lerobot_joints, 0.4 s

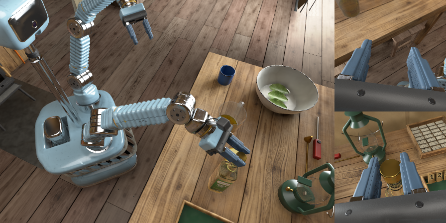R joints 19 10 1 43 -46 56 -157, 499 -652 320, 56 -72 -41, -79 -62 1, 31. L joints -45 20 -1 46 18 86 140, 391 -91 345, 12 -79 -60, -99 -11 -6, 56. Torso joints 252. Camera 209 -764 869, 23 50 -84, 93 -37 3
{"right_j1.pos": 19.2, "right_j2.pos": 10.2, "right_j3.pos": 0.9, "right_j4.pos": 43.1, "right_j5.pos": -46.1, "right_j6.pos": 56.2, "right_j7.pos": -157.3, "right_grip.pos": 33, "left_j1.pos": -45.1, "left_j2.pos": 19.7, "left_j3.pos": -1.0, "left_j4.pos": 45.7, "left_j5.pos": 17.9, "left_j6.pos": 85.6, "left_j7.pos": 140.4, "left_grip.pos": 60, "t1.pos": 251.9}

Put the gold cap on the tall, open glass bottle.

{"right_j1.pos": 19.7, "right_j2.pos": 7.3, "right_j3.pos": 0.1, "right_j4.pos": 50.7, "right_j5.pos": -47.3, "right_j6.pos": 52.2, "right_j7.pos": -153.8, "right_grip.pos": 1, "left_j1.pos": -45.1, "left_j2.pos": 19.8, "left_j3.pos": -1.0, "left_j4.pos": 45.6, "left_j5.pos": 17.9, "left_j6.pos": 85.7, "left_j7.pos": 140.4, "left_grip.pos": 60, "t1.pos": 251.9}
